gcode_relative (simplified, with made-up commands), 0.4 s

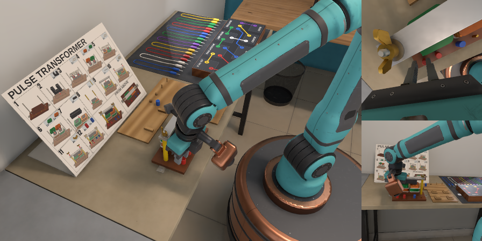R 535 103 43, 12 -13 -98, -70 -72 0, 22. Camera 575 638 726, -5 -71 -70, -100 8 0

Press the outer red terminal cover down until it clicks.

G91 G1 X2.5 Y2.0 Z-15.7
